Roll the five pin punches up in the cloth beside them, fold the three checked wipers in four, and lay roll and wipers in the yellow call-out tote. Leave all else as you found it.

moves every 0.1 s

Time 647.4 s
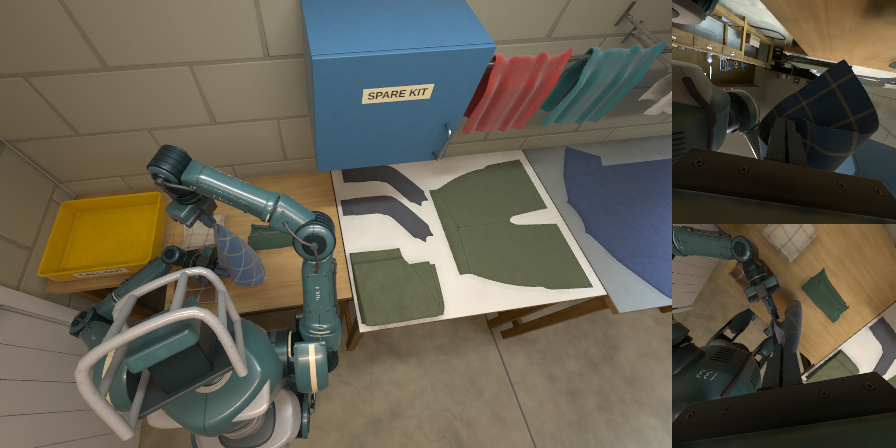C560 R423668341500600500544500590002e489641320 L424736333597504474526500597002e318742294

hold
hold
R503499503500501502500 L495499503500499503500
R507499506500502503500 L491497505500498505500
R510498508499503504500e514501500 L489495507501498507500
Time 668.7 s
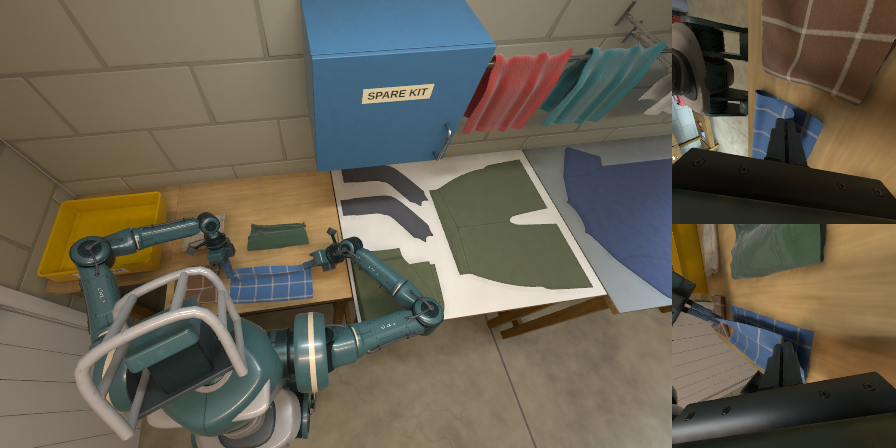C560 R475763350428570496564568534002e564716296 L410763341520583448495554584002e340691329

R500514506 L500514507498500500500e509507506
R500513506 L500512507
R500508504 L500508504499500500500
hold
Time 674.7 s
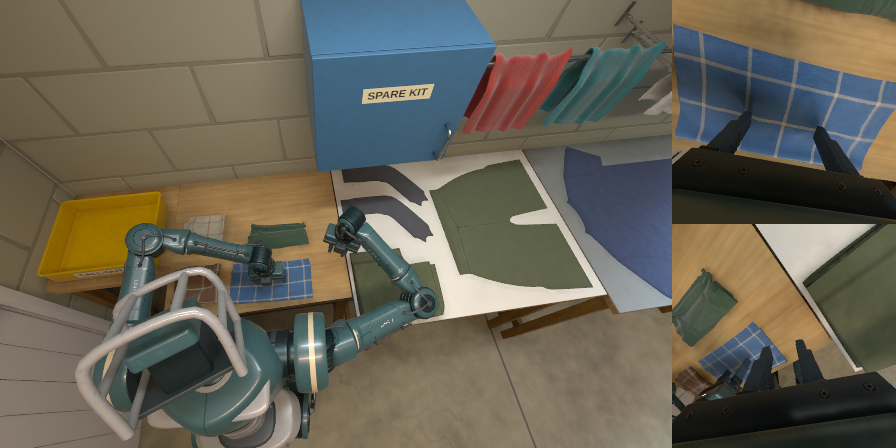C560 R502736352483599499594516471033e560714305 L446769337500600500600500509087e375687338

L500512500
L500507500
L500506500
hold
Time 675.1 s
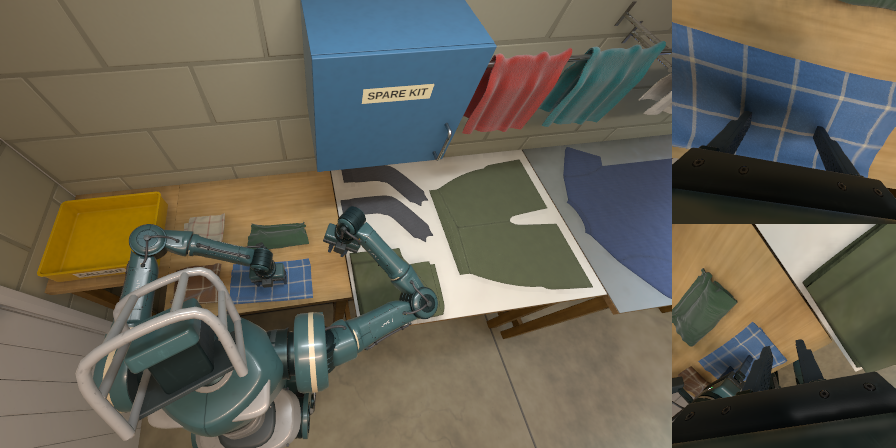C560 R502735352483598499594516471033e560714306 L446772337500600500600500509086e375689338

L500502500
hold
L500502500499500500493
hold
L499502500500500501500
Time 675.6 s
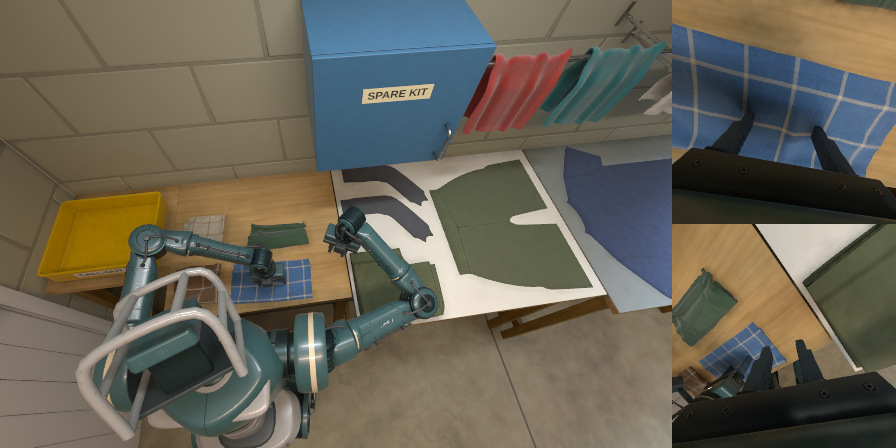C560 R502736352483598499594516471033e560714306 L446772337501600500600499509080e375690338

hold
L499501500500500501496
hold
hold
hold
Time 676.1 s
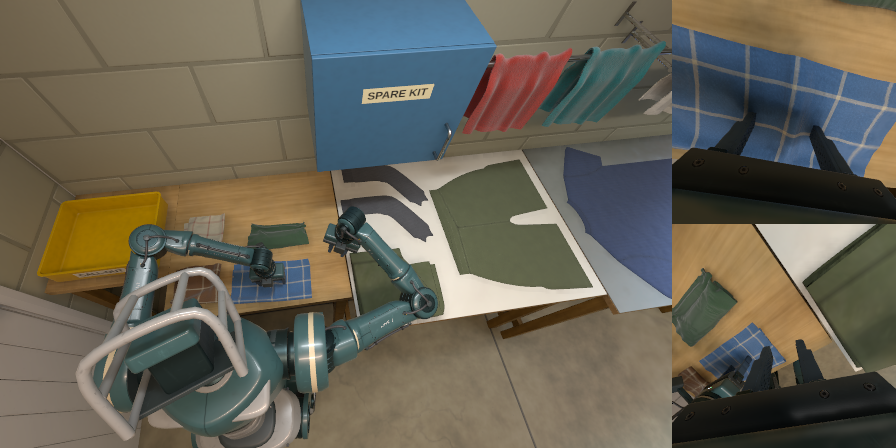C560 R502736352483598499594516471033e560714306 L446772337501600500600499509076e375690338

L499502499500500501494
hold
hold
hold
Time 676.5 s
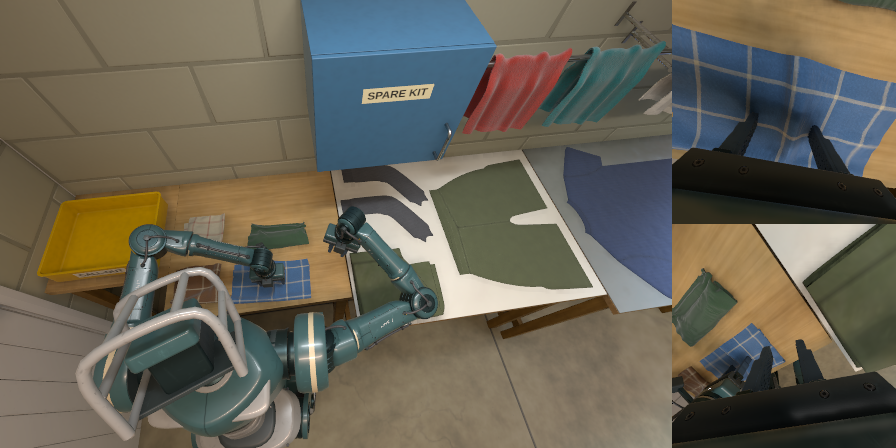C560 R502735352483598499594516471033e560714306 L446772337501600500600499509070e375690338

L499501500500500501495
hold
hold
hold
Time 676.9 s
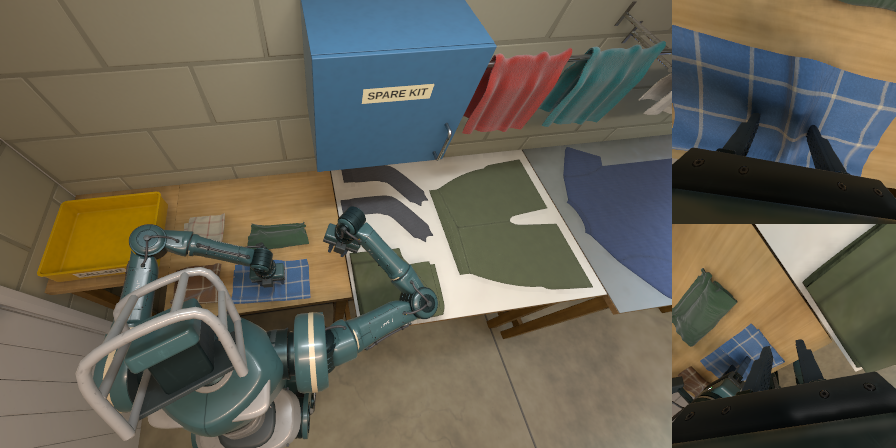C560 R502736352483598499594516471033e560714306 L446772337501600500600499509065e375690338

L499502500499500501495
hold
hold
hold
L498502499500500501494
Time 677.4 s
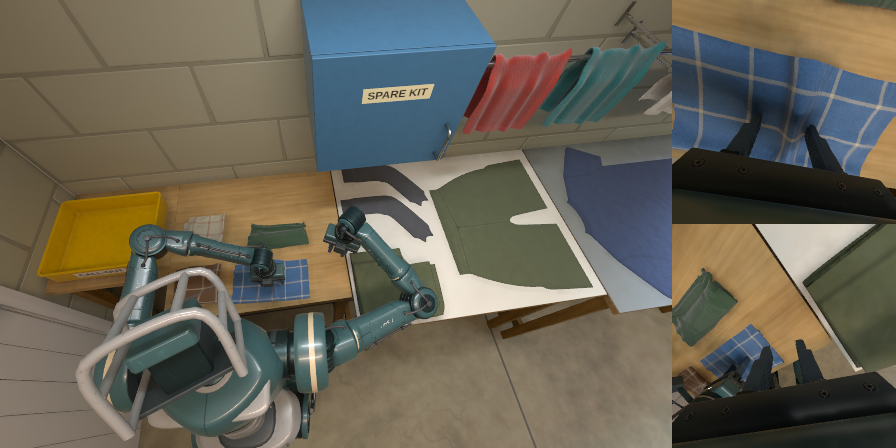C560 R502735352483598499594516471033e560714306 L446772338501600500600499509060e375690338

hold
hold
L499502500
L499502500500500501495
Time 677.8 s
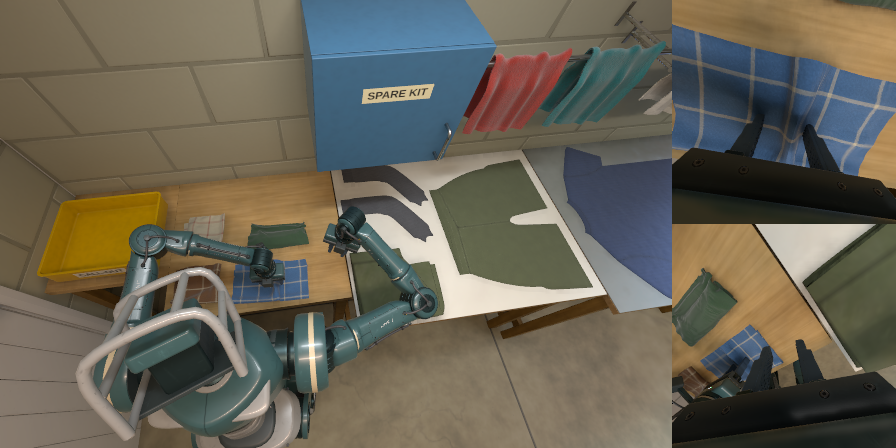C560 R502736352483598499594516471033e560714306 L446772337501600500600499509054e375690338

hold
hold
hold
L499502500500500501495
hold
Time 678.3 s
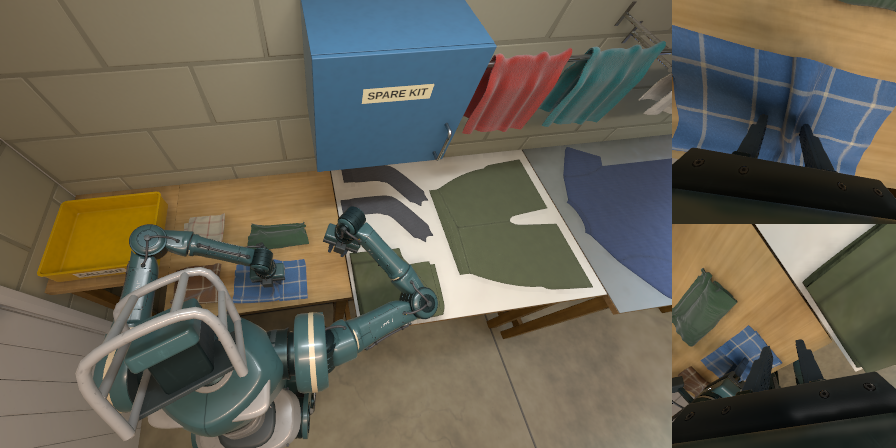C560 R502735352483598499594516471033e560714306 L446772337500600500600500509045e375690338

hold
hold
L498501499500500501494
hold
L499502500
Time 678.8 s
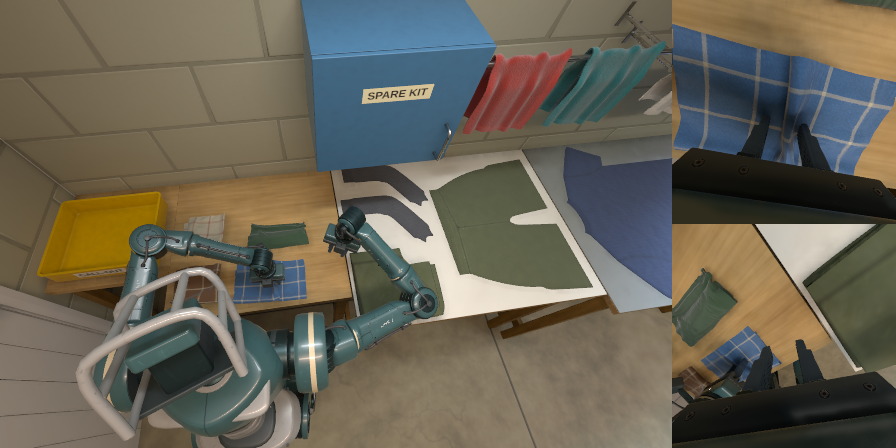C560 R502736352483598499594516471033e560714306 L446772337500600500600500509039e375690338

L499502500499500500500
L499502500499500500496
hold
hold
hold
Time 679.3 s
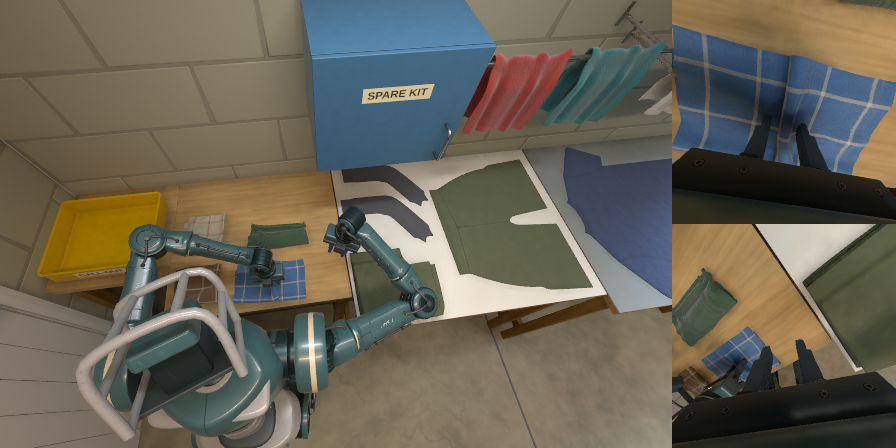C560 R502735352483598499594516471033e560714306 L446772337501600500600499509035e375690338

L499501500500500501494
hold
hold
hold
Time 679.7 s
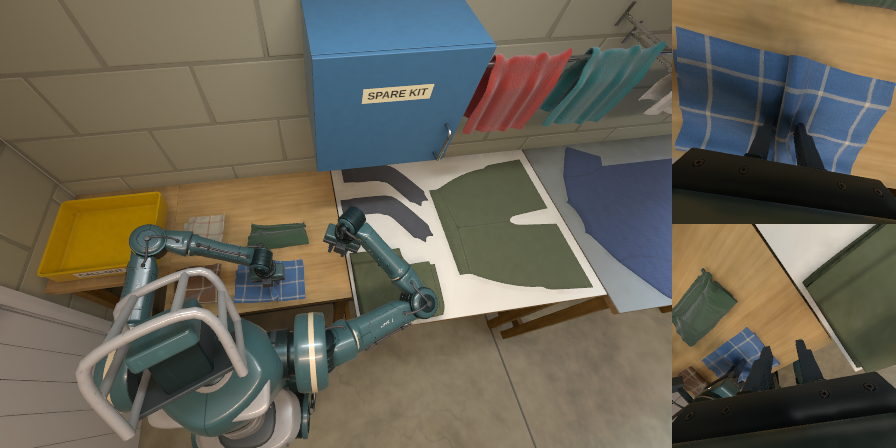C560 R502735352483598499594516471033e560714306 L446772337500600500600500509029e375690338

L499502500500500500495
hold
hold
hold
L499501500500500501494
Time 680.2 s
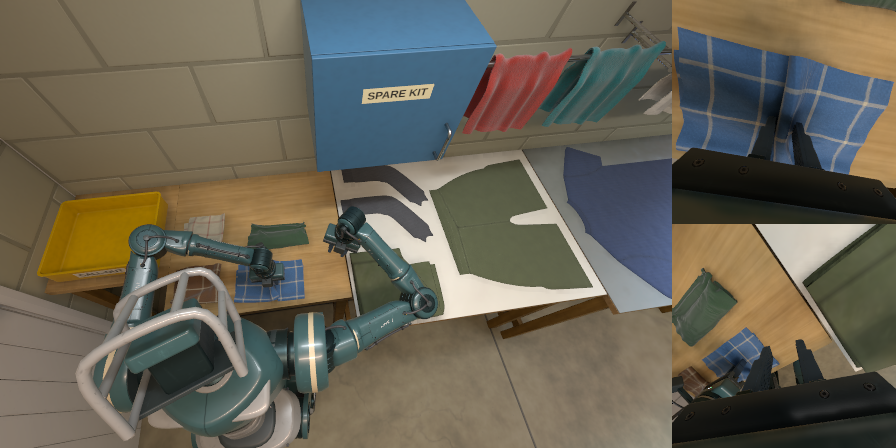C560 R502735352483598499594516471033e560714306 L446772337501600500600499509024e375690338

hold
hold
hold
L500502500500500500495
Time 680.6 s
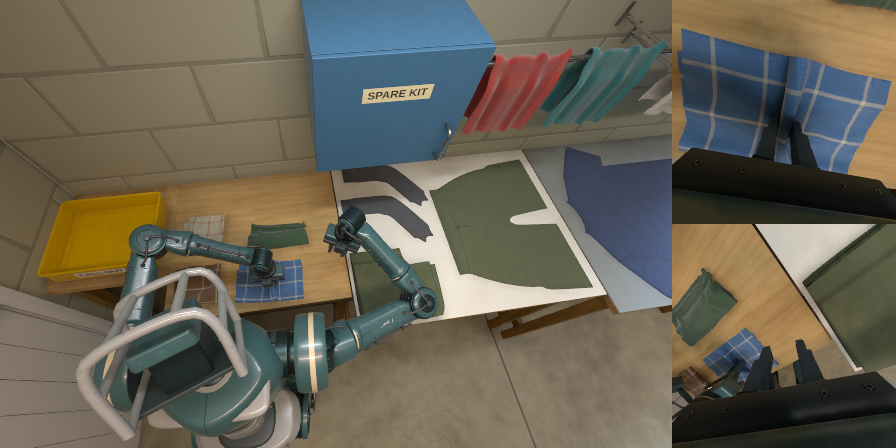C560 R502735352483598499594516471033e560714306 L446772337500600500600500509018e375690338

hold
hold
hold
L499501499500500501496
hold
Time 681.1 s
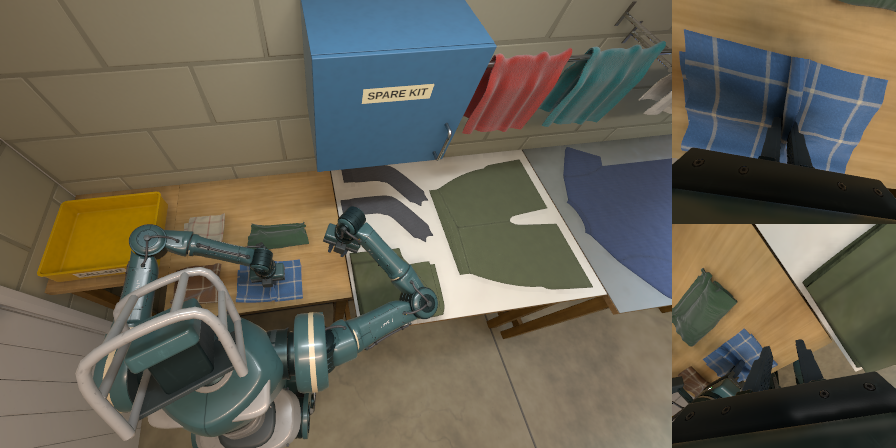C560 R502736352483598499594516471033e560714306 L446772337500600500600500509010e375690338

hold
hold
L499502500499500500497
hold
hold
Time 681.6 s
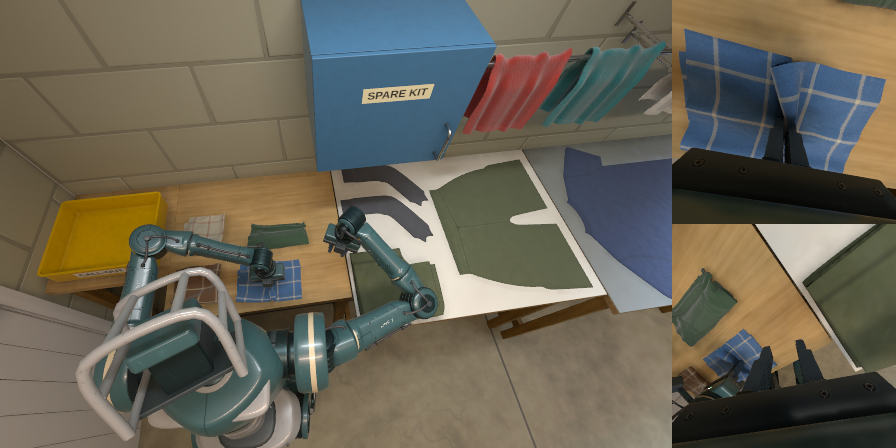C560 R502735352483598499594516471033e560714306 L446772337500600500600500509005e375690338

hold
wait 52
L499494500
L499487500
L500483500
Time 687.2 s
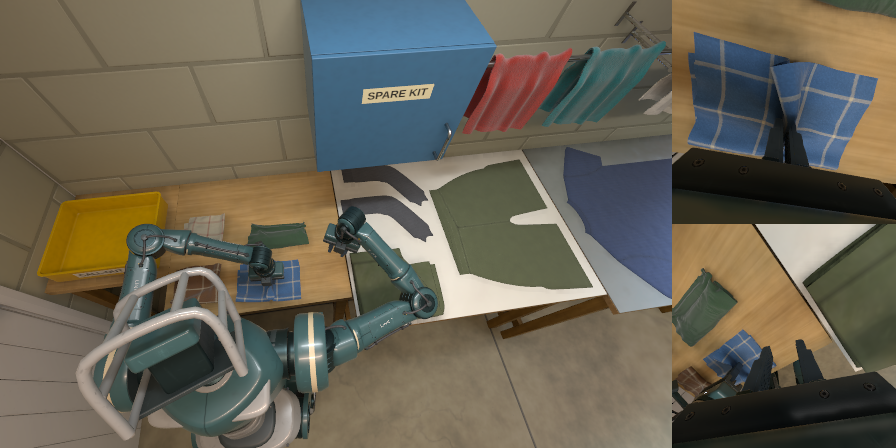C560 R502736352483598499594516471033e560714306 L446769337500600500600500509005e374689338

L500482500
L500482500
L500484500
L500490500
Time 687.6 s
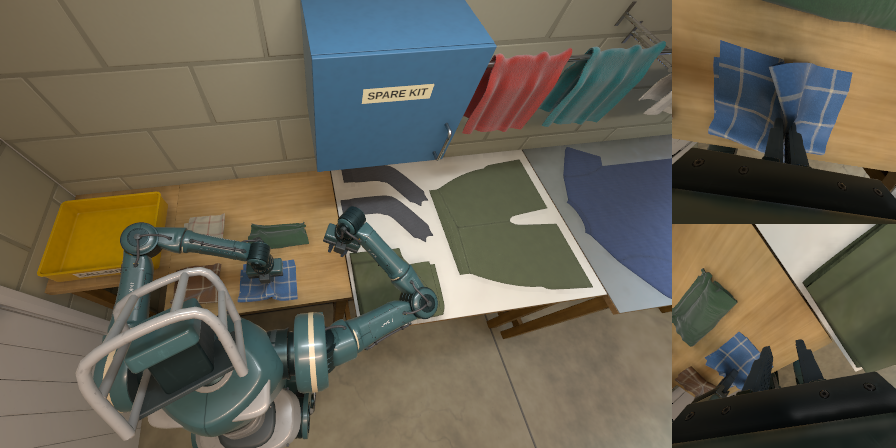C560 R502735352483598499594516471033e560714306 L446761337500600500600500509005e373685337

hold
hold
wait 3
L500489500
L500477500e498485496
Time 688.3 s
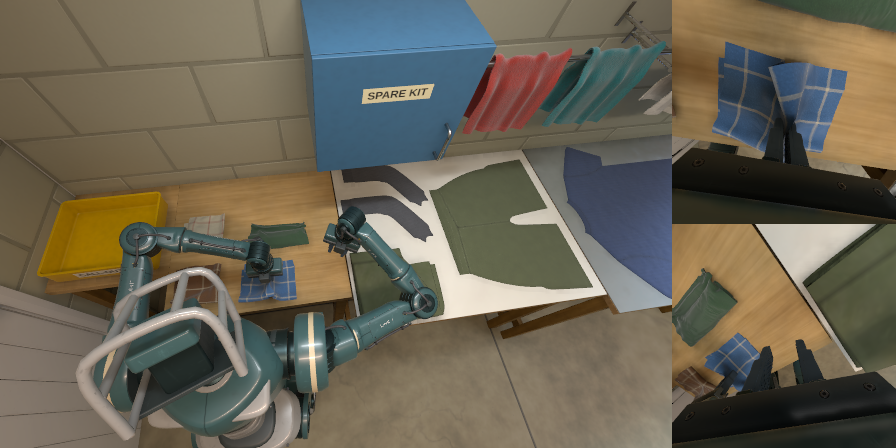C560 R502736352483598499594516471033e560714306 L446759337500600499600500509005e373684337

L500472500
L500473500
L500473500
L500474499
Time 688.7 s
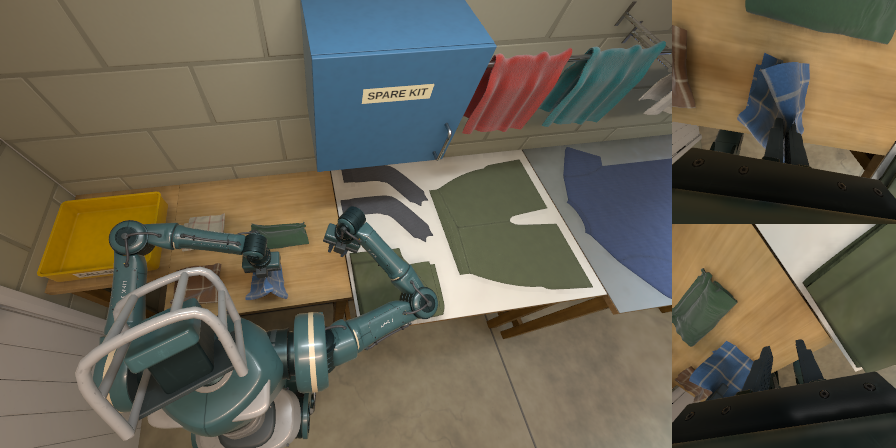C560 R502736352483598499594516471033e560714306 L446747337500600500600500509005e371677335

L499476500
L497479501
L496480501
L496481501
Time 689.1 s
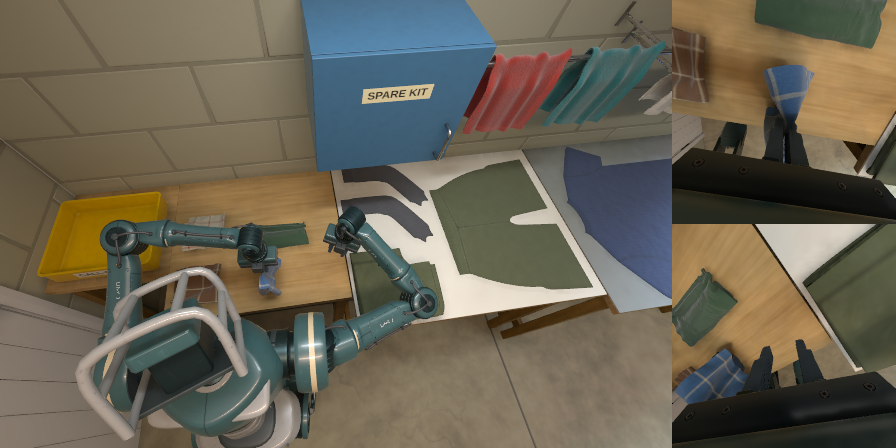C560 R502736352483598499594516471033e560714306 L445737338500600500600500509005e370673333

L491482502
L485483503
L482483504e483491493
L483485503
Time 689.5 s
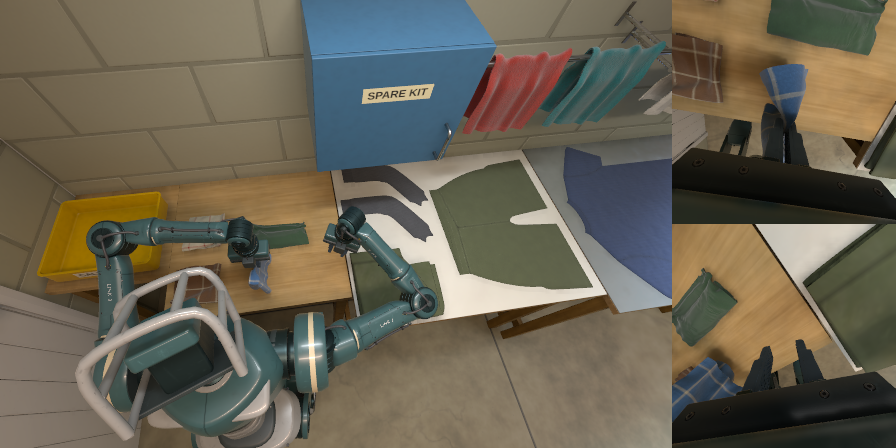C560 R502735352483598499594516471033e560714306 L439729339500600500600500509005e364670331

L490491502
L497497501
hold
hold
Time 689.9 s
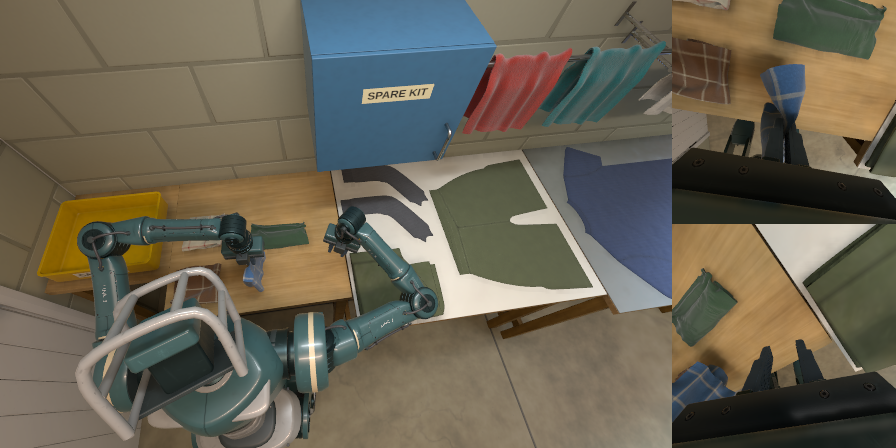C560 R502736352483598499594516471033e560714305 L437727340500600500600500509005e361669330

hold
hold
B499503494
B497510482
